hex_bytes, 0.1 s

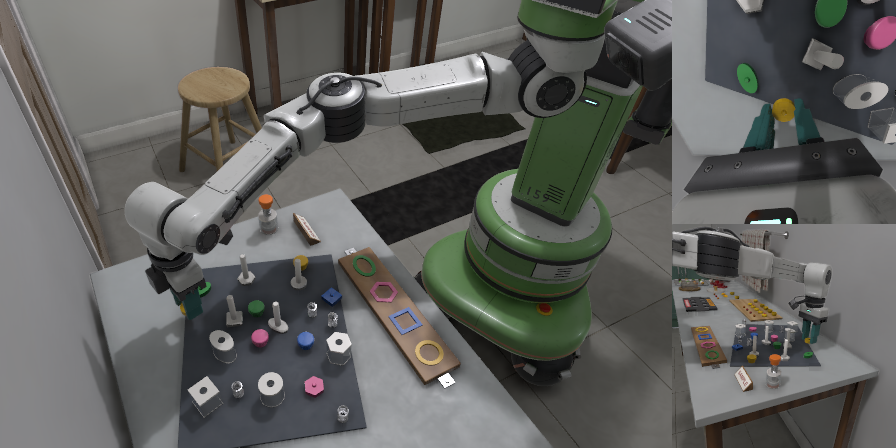R -258 754 563, 0 100 0, 66 0 -75, 30. Base. Camera 802, 0 70 71, 100 -1 0

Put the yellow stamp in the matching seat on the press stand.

87B8A374F800800800BA9800800800
